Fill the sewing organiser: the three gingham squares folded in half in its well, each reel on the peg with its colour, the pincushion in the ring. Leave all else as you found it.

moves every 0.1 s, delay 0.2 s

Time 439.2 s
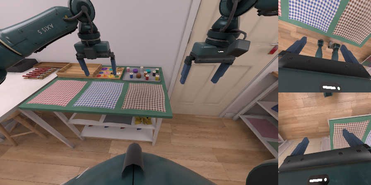C542 R552556323500600500400500496110e603493268 L457560344500600500600500503110e401531301

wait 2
R502499501501502501500
R505498502501505502500
R508497503502507503500
R511496505502510504500
R514495506503514505500
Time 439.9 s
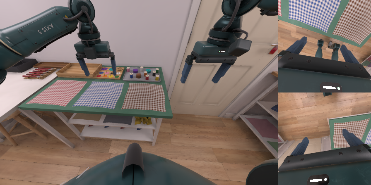C542 R553556324499600501400499500110e605493267 L457560344500600500600500503110e401531301

R516494507503517507500
R519494508503519508500
R522494509504521510500
R524495508504523512500
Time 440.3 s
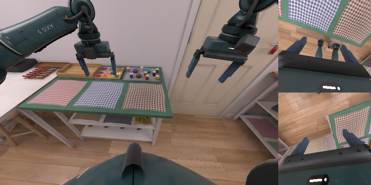C542 R559553326491599506403490520110e610497262 L457560344500600500600500503110e401531301

R526496508502525513500
R526498509501527515500
R526501509501528517500
R525503508500528519500
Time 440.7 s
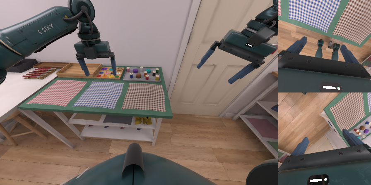C542 R571547327477596516418472549110e621501253 L458556339500600500600500505110e403528295

R524506509498529521500
R521510510496528523500
R517513512494527525500
R512516513492526527500
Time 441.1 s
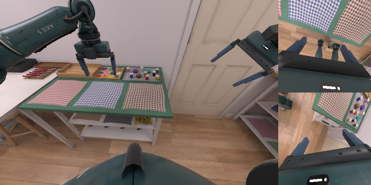C542 R581552334461587530460454579110e627520247 L457560344500600500600500503110e401531301

R505518515491525528500
R497519518489523529500e502552505
R488520520487519530500e497548510
R479519522485516530500e492549518
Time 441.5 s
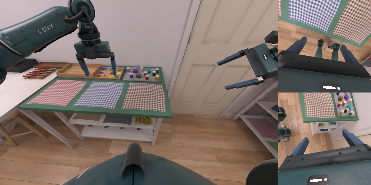C542 R587558340442570542514458590110e632543246 L457560344500600500600500503110e401531301

R470518524483513530500e486551524
R460516524482510528500e481547529
R450514524481505525500e476542534
R441513522482500520500
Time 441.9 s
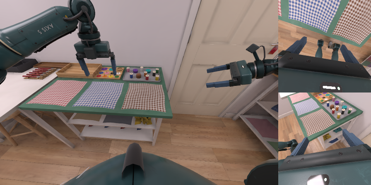C542 R580563347424549544548495588110e631561252 L458556339500600500600500505110e403528295

R436513517484494511500
R438514510488489501500
R444515504493486492500e474498541
R455516500498485486500e479489536
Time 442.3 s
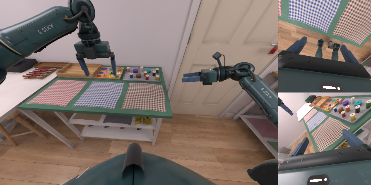C542 R555570356412535533544533583110e619575269 L458556339500600500600500505110e403528295

R465516498500484482500e480484533
R473515498501485480500e481480531
R480513498503485479500e482477528
R487511499503486478500e482474526
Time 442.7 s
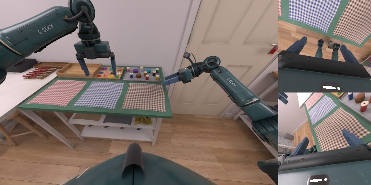C542 R533581360416553511532532589110e606576289 L457560344500600500600500503110e401531301

R493508501503488478500e483472523
R498506502503489478500e484473519
R502503503503491478500e484472517
R506499504504492479500
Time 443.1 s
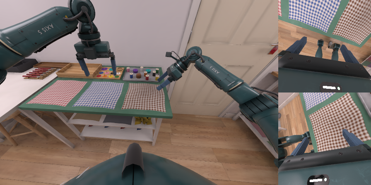C542 R526586360437577498521520596110e598565300 L457560344500600500600500503110e401531301

R509496505504493480500e486476511
R511494506503495482500e488475509
R511493506503496484500e490475507
R512492506503497484500e490479506
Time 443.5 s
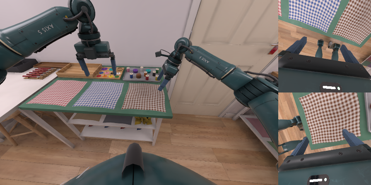C542 R528586361465594495513510599110e591554307 L457560344500600500600500503110e401531301

R511491505503498486500e491481504
R510491505502499489500
R509492504502499491500
R507493503502499493500
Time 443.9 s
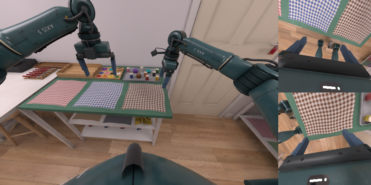C542 R533583364488599498510503599110e587544309 L457560344500600500600500503110e401531301

R504495502501500495500
R502498501
R501499500500500499500
R501500500
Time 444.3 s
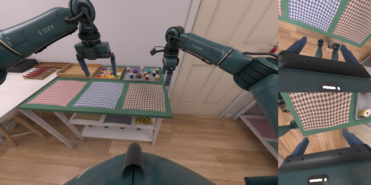C542 R536580365499600500509500600110e585540310 L457561344500600500600500503110e401532301

hold
hold
R500501500500500500460 L501502502500497500460
R500501500500500500460 L503505504500494500460e502497500
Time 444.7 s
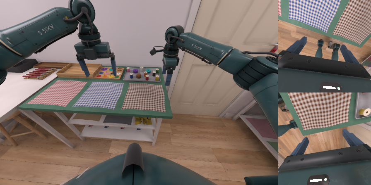C542 R537580365500600500509500600110e584540310 L457561344500600500600500503110e401532301

R500502500500500500460e500497499 L504508506500491500460e503493500
R500502500500500500460 L505509508500488500460e504491500
R500502500500500500460 L507510509500486500460e506491501
R500503500 L508512510500484500465
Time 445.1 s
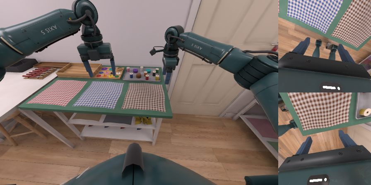C542 R539576362500600500509500600082e587536306 L461559342500600500599500514086e405526296

R500503500 L507512510500484500500
R499502500 L506512510500484500500
R499503500 L507512510501483500500
R500503500 L507512511501483500500
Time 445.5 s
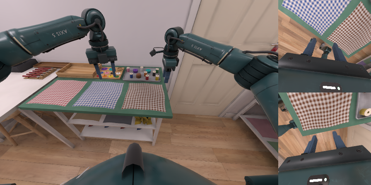C542 R539577362500600500509500600047e587536306 L464564347500600499593500537050e408524298

R500503500 L507513511500484500500
R500503500 L507513511500484500500
R500503500 L507512510501484500500
R500503499 L507512510501484500500
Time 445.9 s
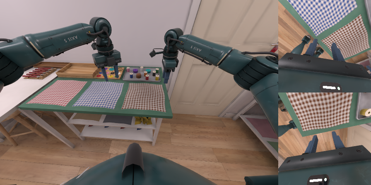C542 R539579362500600500509500600047e587536306 L467570351500600499580500560046e412526300

R500503499 L507512510500484499500
R500503500 L507513511500483500500
R500503500 L507513511500484500500
R500503500 L508512510500484500500
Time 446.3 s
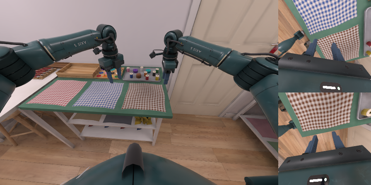C542 R539580361500600500509500600047e588537306 L471575356500600500562500578046e417529303

R500503500 L507512510501484500500
R500503500 L507512510501484500500
R499507500 L507513510500484500500
R499511500 L508514510500484500500
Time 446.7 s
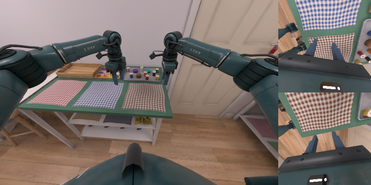C542 R539581361500600500509500600047e588538306 L474581361500600500541500591046e422531305

R500517500 L509517511500484500500
R500523500 L511521510501485500500
R498528500 L512527506501489500500
R497530500 L512529503500494500500
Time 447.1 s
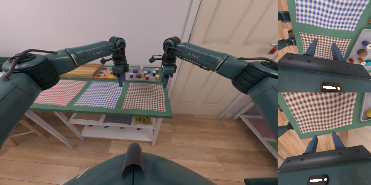C542 R539587361500600500509500600047e588540306 L478588365500600500517500599046e429534307

R498525500 L510525501500498500500
R499519500 L508518500
R499509500 L503509500
L501503500
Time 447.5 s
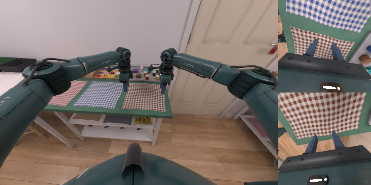C542 R538599361500600500509500600047e588546306 L483599366500600500509500600046e435540308

R500500500
hold
hold
R500502500 L501502500
R501505500 L502505500
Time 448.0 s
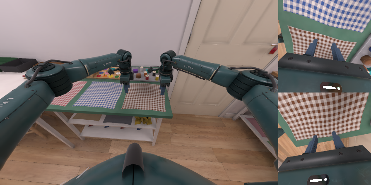C542 R538601361500600500509500600047e588547306 L483601366500600500509500600046e435542308

R501509500 L503508500
R502511500 L503510500
R502512500 L503511500
R501512500 L504511501
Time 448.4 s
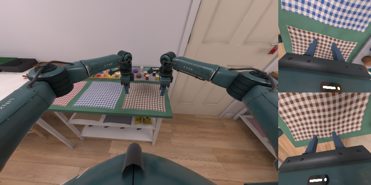C542 R538603361500600500509500600047e588548306 L484603366500600500509500600046e436543308

R501509500 L503509501
R501506500 L502506500
R501504500 L501503500
hold
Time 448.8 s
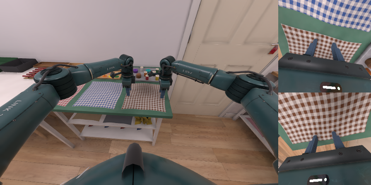C542 R539608361500600500509500600047e588550306 L485607366500600500509500600046e438545308

R500500500
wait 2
R500501500 L500501500
R500502500
R500503500 L500501500
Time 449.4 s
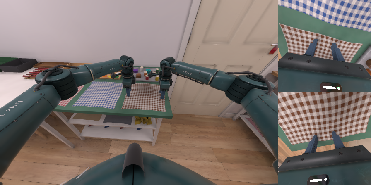C542 R539609361500600500509500600047e588550306 L486608366500600500509500600046e438546308

R500502500 L500501500
R500502500
R500502500 L500501500
L500501500
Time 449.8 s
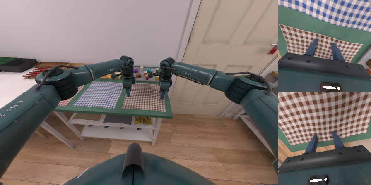C542 R539610361500600500509500600047e588551306 L486609366500600500509500600046e438546308

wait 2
R500500500 L500501500
R500501500
R500502500 L500501500
R500503500 L500501500
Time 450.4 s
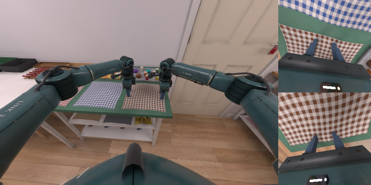C542 R539610361500600500509500600047e588551306 L486609366500600500509500600046e438546308

R500503500500500500497 L500502500
R500503500500500500509
hold
L500501500
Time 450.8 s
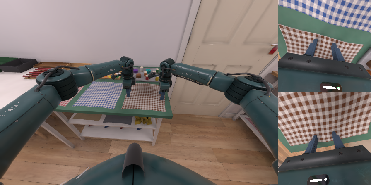C542 R536614365500600500509500600047e585555309 L483613370500600500509500600046e435550312

L500502500
hold
hold
L500501500
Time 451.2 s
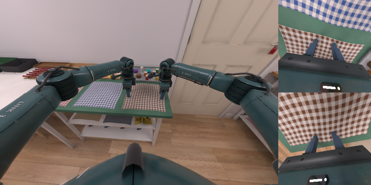C542 R536614365500600500509500600046e585555309 L483614370500600500509500600046e435550312

R500502500 L500502500
hold
hold
R500503500 L500502500
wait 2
R500503500500500500490 L500502500500500500490
R500503500500500500490 L500502500500500500490
R500503500500500500490 L500503501500500500490
R500502500500500500490 L500502501500500500490
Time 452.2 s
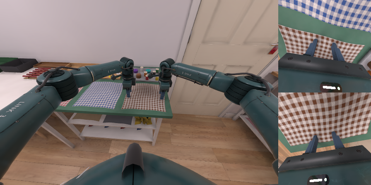C542 R536614365500600500509500600045e585555309 L483614370500600500509500600045e435550312

R500503500500500500490 L500502501500500500490
R500503500500500500490 L500502501500500500490
R500503500500500500490 L500502500500500500490
R501502501500500500491 L500503500500500500491
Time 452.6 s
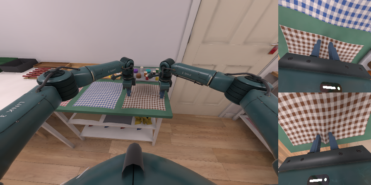C542 R536614365500600500509500600026e585555309 L483614370500600500509500600025e436550312

R501503501500500500492 L500503500500500500492
R501503500500500500495 L500502500
L500502501500500500495
hold
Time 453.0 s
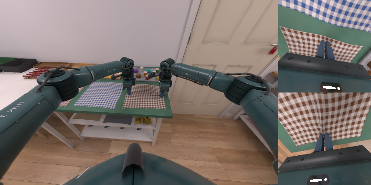C542 R536614365500600500509500600007e585555310 L483614370500600500509500600005e436550312

L500502500
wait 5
L500503500
hold
L500502500
hold
hold
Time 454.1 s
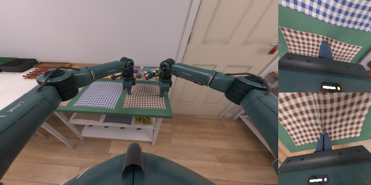C542 R536614365500600500509500600002e586555309 L483614370500600500509500600000e436550312

hold
L500500500500500500540
L500499500500499500540
L500497500500499500540
L500496500500500500540
L501498501500500500535
hold
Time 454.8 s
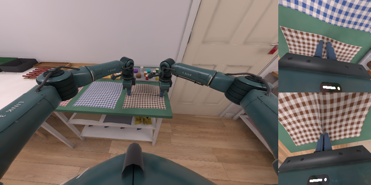C542 R539610361500600500508500600002e588551306 L486610366500600500508500600017e438546308

L500500500
hold
hold
hold
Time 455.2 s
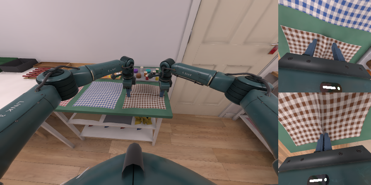C542 R539610361500600500508500600002e588551306 L486609366500600500508500600052e438546308

L500502500
L500505500
L500507501
L501508501
L501508500
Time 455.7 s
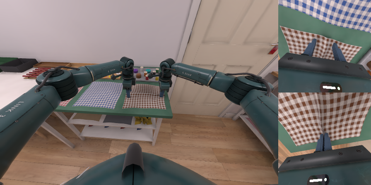C542 R539610361500600500508500600002e588551306 L486610366500600500508500600053e438546308

L501507500
L501506500
hold
L501505500
hold
hold
L501504500
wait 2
L501504500500500499490
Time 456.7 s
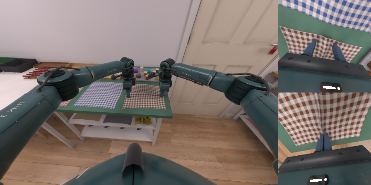C542 R536614365500600500509500600002e586555309 L483614370499600500508500600053e436550313

L501505500500500499490
L501505501500500500490
L500505501500500500490
L500505500500500500490
L500504500500500500490
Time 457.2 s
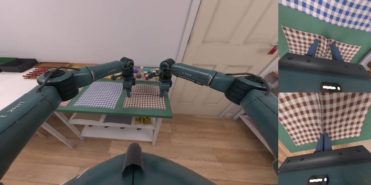C542 R536614365500600500509500600002e586555310 L483614370500600500508500600041e436551313

L500505500500500500490
L500505500500500500490
L499505500500500500490
L499505501500500500492
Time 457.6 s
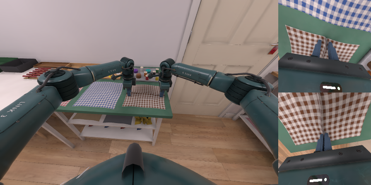C542 R536614365500600500509500600002e586555309 L483614370500600500508500600022e436551313

L499504501500500500494
hold
L500505499
hold
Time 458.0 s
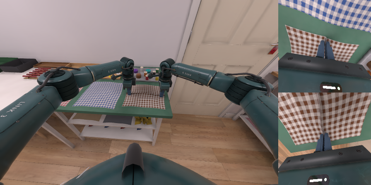C542 R536614365500600500509500600002e586555309 L483614371500600500508500600005e436550312

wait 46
L500503500
L500504499
L500505499499500500495
hold
hold
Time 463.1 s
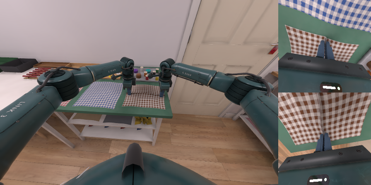C542 R539610361500600500508500600002e588551306 L486610367500600501508499600004e439547308

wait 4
R501499500 L499501498
R501495500 L500496498
R500489500 L500490499
R500484500 L500484500
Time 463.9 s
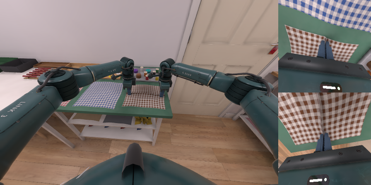C542 R539610361500600500508500600002e588551306 L486610367500600500508500600002e439547308

R500481501 L500481500
R500479500 L500479500
R500478500 L500479500
R500479500 L500478500
